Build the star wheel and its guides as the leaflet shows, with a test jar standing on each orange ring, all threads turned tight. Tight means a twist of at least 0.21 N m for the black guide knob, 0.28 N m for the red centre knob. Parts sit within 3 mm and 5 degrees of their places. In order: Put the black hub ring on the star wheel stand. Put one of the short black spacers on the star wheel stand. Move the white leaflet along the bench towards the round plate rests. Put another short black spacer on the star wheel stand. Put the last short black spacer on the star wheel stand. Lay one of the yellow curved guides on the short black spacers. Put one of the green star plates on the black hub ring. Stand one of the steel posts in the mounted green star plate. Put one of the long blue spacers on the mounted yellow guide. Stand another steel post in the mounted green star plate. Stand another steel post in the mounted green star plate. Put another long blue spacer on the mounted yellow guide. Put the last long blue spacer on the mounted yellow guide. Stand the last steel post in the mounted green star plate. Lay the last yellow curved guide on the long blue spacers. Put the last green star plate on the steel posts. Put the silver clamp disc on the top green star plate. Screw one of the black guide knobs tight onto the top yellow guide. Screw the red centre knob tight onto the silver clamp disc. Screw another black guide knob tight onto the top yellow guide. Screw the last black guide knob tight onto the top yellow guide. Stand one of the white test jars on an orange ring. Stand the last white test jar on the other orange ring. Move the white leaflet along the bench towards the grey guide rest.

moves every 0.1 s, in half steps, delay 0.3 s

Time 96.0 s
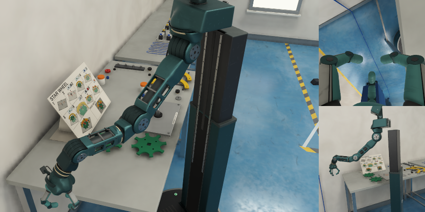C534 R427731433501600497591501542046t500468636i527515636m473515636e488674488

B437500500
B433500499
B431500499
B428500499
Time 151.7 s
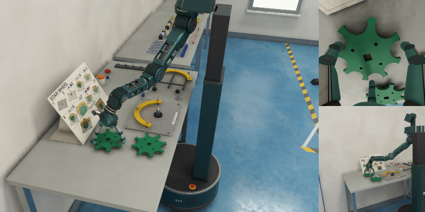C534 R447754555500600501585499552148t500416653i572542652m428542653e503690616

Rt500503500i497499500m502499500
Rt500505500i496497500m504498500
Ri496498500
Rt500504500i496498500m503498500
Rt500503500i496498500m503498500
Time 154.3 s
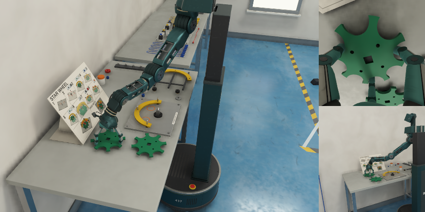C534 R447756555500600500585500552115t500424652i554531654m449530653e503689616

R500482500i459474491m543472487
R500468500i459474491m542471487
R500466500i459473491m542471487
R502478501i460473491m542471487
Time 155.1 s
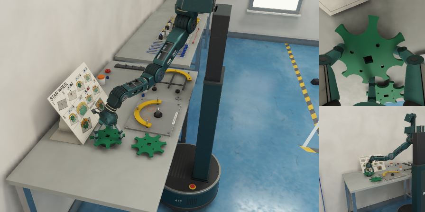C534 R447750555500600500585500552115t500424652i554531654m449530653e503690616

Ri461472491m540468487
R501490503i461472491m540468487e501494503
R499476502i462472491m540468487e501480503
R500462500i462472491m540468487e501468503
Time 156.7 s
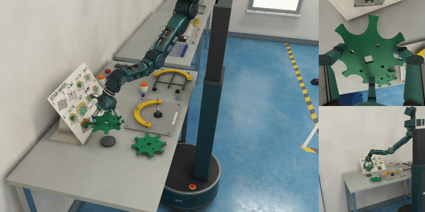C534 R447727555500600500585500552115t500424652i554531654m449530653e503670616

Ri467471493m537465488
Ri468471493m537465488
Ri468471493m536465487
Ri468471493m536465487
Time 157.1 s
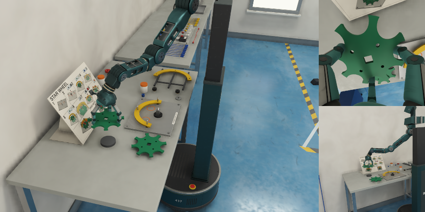C534 R447722555500600500585500552115t500424652i554531654m449530653e503663616

R502498504i469471494m536464488
R516502513t500549498i469471494m536464488
R531506526i470471494m535464488
R550510543i470471494m535464488
R565512558i470471494m535464488
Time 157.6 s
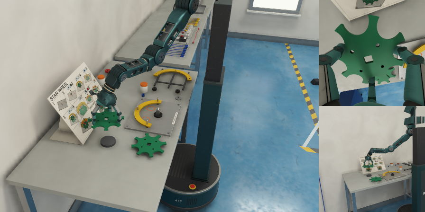C534 R448723555500600500585500552115t500424652i554531654m449529653e503664617

R579514569i471471494m535464488
R584514573i471471494m535463488
R584514576i471471494m534463488
R583512577i472471494m534463487
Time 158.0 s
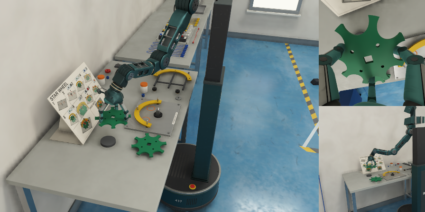C534 R457725564500600500585500552115t500424652i554531654m449530653e512676625

R583512577i472471494m534463487
R583512577i473471494m534463487
R586512577i473470494m533463488
R583512577i473470494m533463488
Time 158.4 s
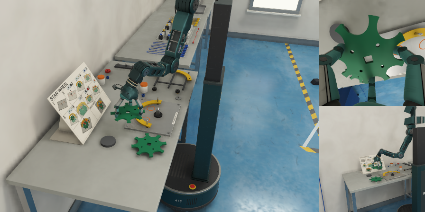C534 R474728579500600500585501552115t500424652i554531654m449530653e525689641

R582512579i473470494m533463488
R580516578i474470494m533463488
R575524574i474470494m533463488
R566530566i474469495m533463489
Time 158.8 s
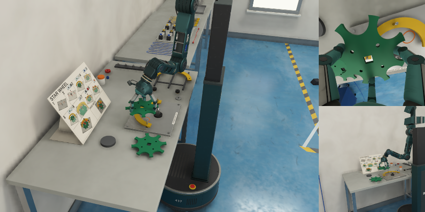C534 R492730595499600500585500552115t500424652i554531653m449530653e538695658

R547536546t499549497i474469495m533463488
R527538525t499549497i474469495m533464488
R509524508i475469495m533464489
Ri475469495m533464489
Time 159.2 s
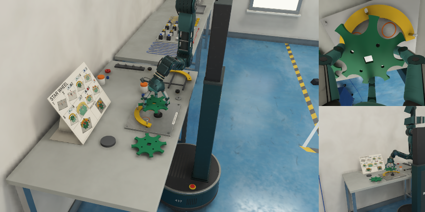C534 R508735611500600500585500552115t500424652i554531653m449530653e549696678

Rt499549498i475468495m533464489
Rt499549498i475468495m533464489
R502500501498498499500t499549498i475468495m533464489
R506508499t499549498i476468495m533464489
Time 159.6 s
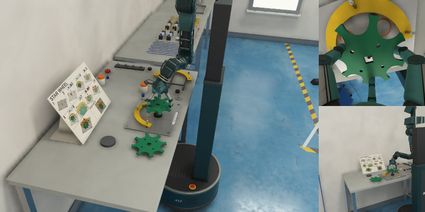C534 R511740614500600500585500552115t500424652i554531653m449530653e551695683

R507514497500498500500t499549498i476467495m533464489
R504518498t499549498i476467495m533464489
R501518498t499549498i476467495m533464489
R500518500t499549498i476467495m533464489
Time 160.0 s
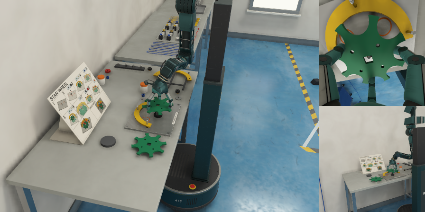C534 R512741614501600500585500553115t500424652i554531653m449530653e551695684

R502516501t499549498i477467495m533464489
R502510501t499549498i477467495m533464489
R500504500t499550498i477467495m533465489
Rt499550498i477467495m533465489
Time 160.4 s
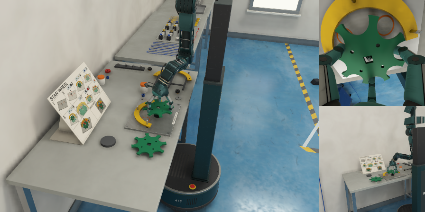C534 R512745614500600500584500554115t500424652i554531653m449530653e551695684

Rt499550498i477467495m533465489
Rt499550498i477467495m534465489
R500502500t499550498i477467495m534465489
R500504500t499550498i477467495m534465489
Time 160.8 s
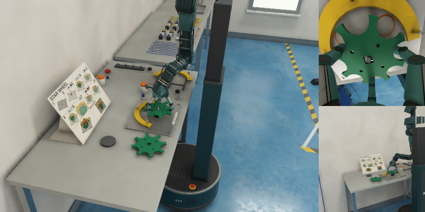C534 R512746614500600500584500553115t500424652i554531653m449530653e551695684

R500508500t499550498i477467495m534465489
R500508500t499550498i477467495m534465489
R500506500t499550497i477467495m534465489
Rt499550497i477467495m534465489
Rt499550498i477467495m534465489
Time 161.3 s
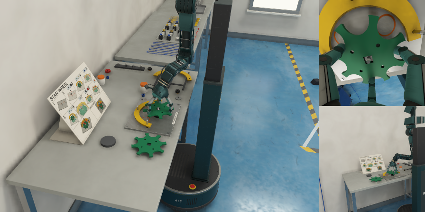C534 R512747614500600500585500553115t500424652i554531653m449530653e551695684

Rt499550498i477467495m534465489
R500500500t499550498i477467495m534465489
R500506500t499550497i477467495m534465489
R500514500t499550497i477467495m534465489
R500520500t499550497i477467495m534465488
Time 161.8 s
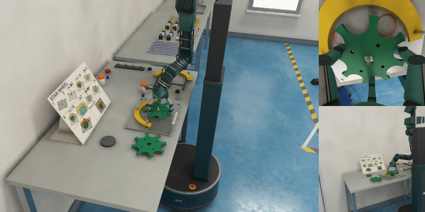C534 R512748614500600500585500553115t500424652i554531653m449530653e551695685

R500522500t499550497i477467495m534465488
R500522500t499550497i477467495m534465488
R500518500t499550497i478467495m534465488
Rt499550497i478467495m534465488
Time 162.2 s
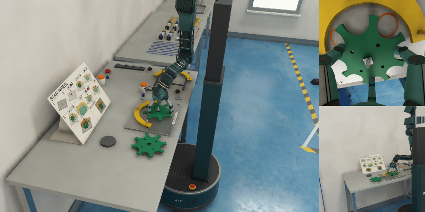C534 R512751614501600500584500553115t500424652i554531653m449530653e551695685

Rt499550497i478467495m534465488
Rt499550497i478467495m534465488
Rt499550497i478467495m534465488
R500502500t499536502i479480499m526475495
Rt499510502i495493501m507492500
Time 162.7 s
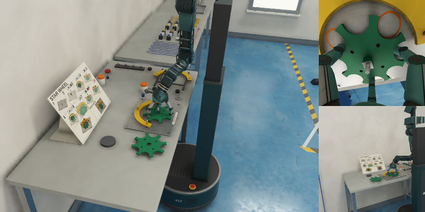C534 R512754614500600500584500553115t500424652i554531653m449530653e551695685

R500500500t500499500i501500500m499500500
Rt500499500i501501500
Rt500499500i501501500m499501500
Rt500499500i502501500m498501500
Rt500498500i505503500m493504500
Rt500496500i511507499m485509499
Rt500499501i509505500m488507500
Rt500503501i505503500m494504500
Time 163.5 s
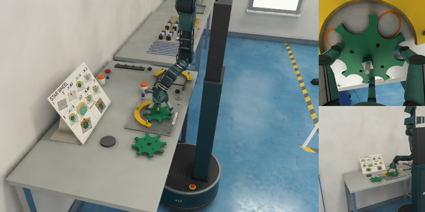C534 R512754614500600500585500553122t500420651i557533653m446531653e551695685

Rt500505501
Rt500504500
hold
Rt500502500
hold
Rt500502501
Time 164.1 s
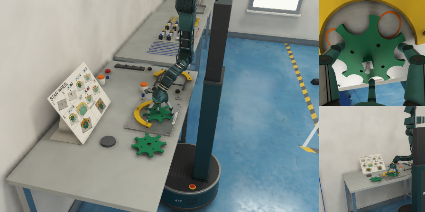C534 R512754614500600500585500553138t500422652i567539653m433539653e551695685

R500494500
R500472500
R497448501500502500500
R490426501500504500500
R484424499500506500500
R488452499t500499500
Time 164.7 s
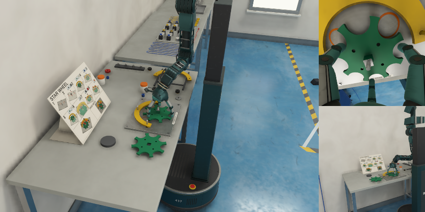C534 R512750614500600500585500553137t500423653i567538653m433539653e551695685

R496482499502502501500
R499498502
hold
R490500501500504500500t500503500i498499500m502499500
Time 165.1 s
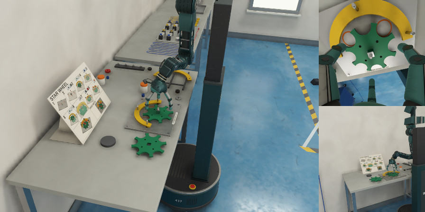C534 R510738614500600500586500551137t500423653i567538653m433539653e550695682

R454500501497518501500t500509500i493496500m507496500
R416500504497530501500t500511500i490494500m510494500
R401504508497538501500t500509500i490494500m510495500
R403510512499538502500t500506500i490494500m510494500
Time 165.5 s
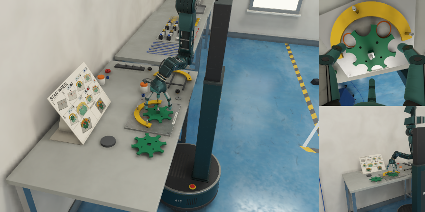C534 R508738614500600500588500548134t500425653i565538653m434538653e550696681

R408512518499538502500t500504500i490494500m510494500
R414510524499540502500t500505500i490494500m510494500
R418510532497540501500t500506500i490494500m510494500
R421510543500538500500t500508500i490494500m510494500
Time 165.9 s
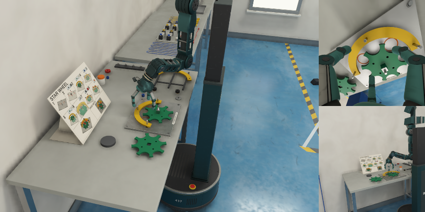C534 R488739616500600498597501524108t500436653i553531653m447531653e547696672

R424514560501538498500t500509500i490494500m510494500
R428516575503538499500t500509500i490494500m510494500
R438518586503538499500t500508500i489494500m511494500
R447518594504536498500t500511500i489494500m511494500
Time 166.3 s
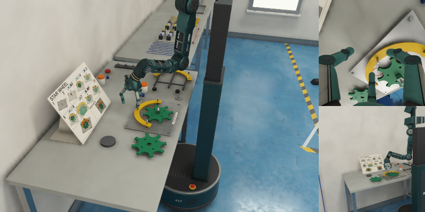C534 R471742623500600497600500495084t500444653i541524653m459524653e540696665

R455518600504536498500t500512500i495497500m505497500
R458516602506536499500t500513500i495497500m505497500
R463514603506536499500t500510500i499499500m501499500
R468512606504534498500t500509497i486492495m514492495
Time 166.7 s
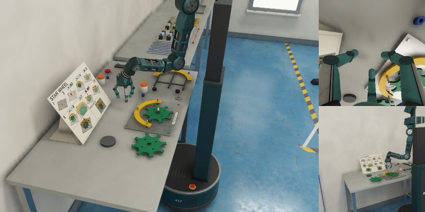C534 R458746642502600499595498469057t500456653i529516653m471517653e534696664

R472510606504534498500t500503500i499499500m501499500
R475508609504534498500t500505498i495497498m505497498
R480506609503534499500t500501501i505503502m495503502
R483504611504534501500
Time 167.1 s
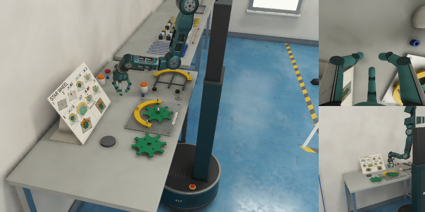C534 R451749664503600500584497445036t500470652i521512651m479512651e529695666

R489500610504534501500
R493498611503534499500
R496494610503532499500
R500492611503532499500
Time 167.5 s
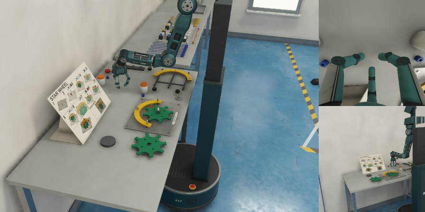C534 R447750687504600501567498426040t500471652i524514652m476514652e523694670

R505490612503532499500
R509488612502532501500
R513486610503530502500
R519484609503530502500
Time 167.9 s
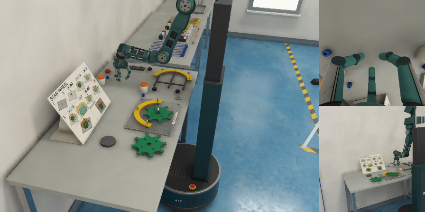C534 R446749711505600501548498412041t500471652i525514652m475514653e516691677

R523482607502530501500
R525480606501528503500
R528478605502528504500
R531480605502528504500
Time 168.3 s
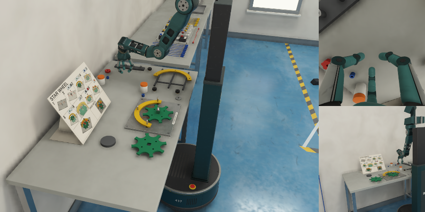C534 R449746734504600500527499404041t500471652i525514653m475514653e511688686

R534484600501528503500
R534494590499524504500
R524510564501516503500
R514522536502510501500
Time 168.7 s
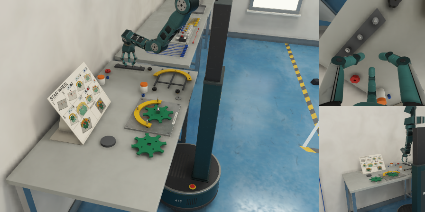C534 R456742756502600500507500400041t500471652i525514653m475514653e508683697

R506516513
hold
hold
R501500498
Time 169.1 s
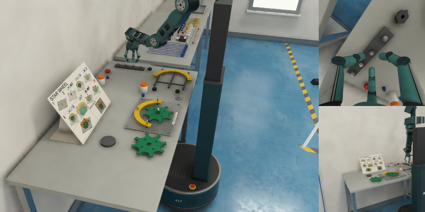C534 R460744768500600499495499400041t500471652i525514653m475514653e507679705

hold
Ri499500500m501500500
R500510500t500505500i496497500m504497500
R501528498
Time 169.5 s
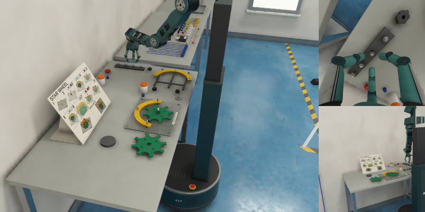C534 R460744768500600500495500400041t500471652i525514653m475514653e507679706

R503536499t500505500i496497500m505497500
R502534501t500505500i495497500m505497500
R499530502t500505500m505497500
R500528500t500505500i495497500m505497500
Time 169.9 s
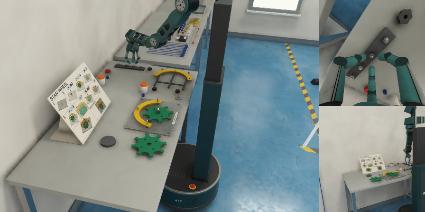C534 R460748768500600500495500400033t500475652i521512653m479512653e507679706

R500520500t500505500i495497500m505497500
R500510500t500505500i495497500m505497500
Rt500505500i495497500m505497500
Rt500505500i495497500m505497500
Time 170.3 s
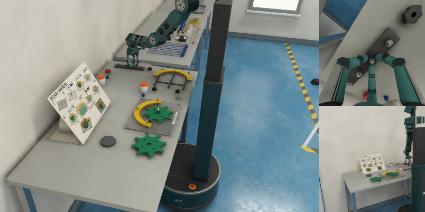C534 R461754768500600500495500400021t500481652i516509653m484509653e506677707

Rt500501499i497499498m503499498
Rt500507496i489494493m511494493
Rt500514492i482489488m518490488
Rt500517491i479488486m521488486
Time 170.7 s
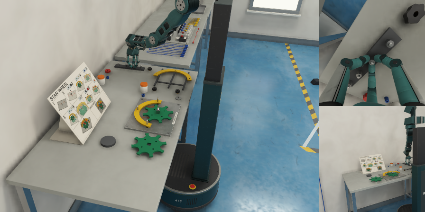C534 R460755768500600500495500400013t500485653i513507654m488507654e505677707

hold
hold
R497480493
R494462484500498500500
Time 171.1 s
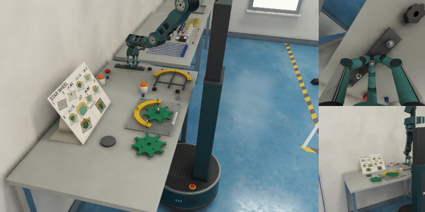C534 R460755768500600500495500400010t500486652i512507652m489506652e505677707

R482464454502494497500
R472478423503490495500
R466494403503486495500
R468504397502486494500
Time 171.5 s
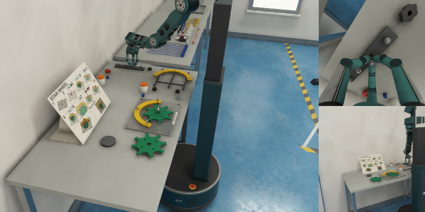C534 R460750766500600500496500400010t500487652i511507652m489506652e507679705

R472510395502486494500
R476510392502484494500
R483510392501482496500
R487506390501482496500
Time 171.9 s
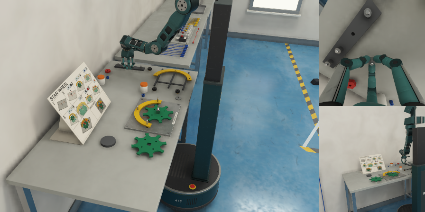C534 R453749746504600503506503400010t500487652i511507652m489506652e508684694

R492504389501482496500
R495504388499482497500
R501504390499482497500
R506502391499480497500
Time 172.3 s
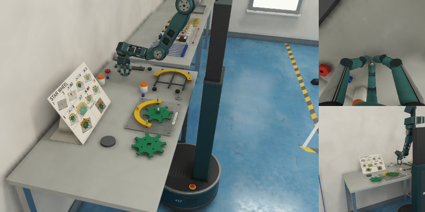C534 R450751723507600506519504402010t500487652i511507652m489506652e511688683

R510500391499480497500
R516500393499480497500
R523500393498478499500
R531500393498478499500
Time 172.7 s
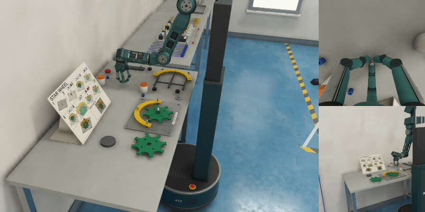C534 R450751700508599507532504406010t500487652i511507652m489506652e516691673

R536496396498476499500
R543494399498476499500
R548492402498476499500
R553490406498474499500
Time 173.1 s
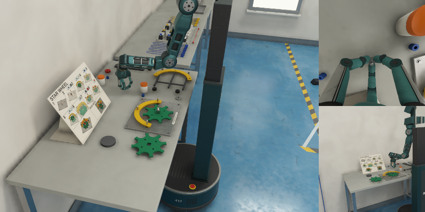C534 R455751677508599509547504412010t500487652i511507652m489506652e524694667

R559486407496474499500
R566482412496472499500
R570482417497472501500
R574482422497470501500
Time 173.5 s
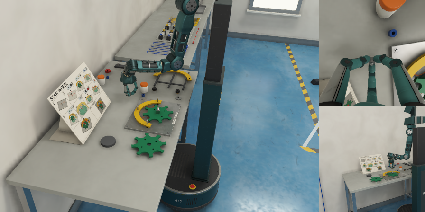C534 R466749657506599510563504422010t500487652i511507652m489506652e532695664

R579480425496470499500
R583480430493468500500
R589480439493466500500
R593480447491466499500
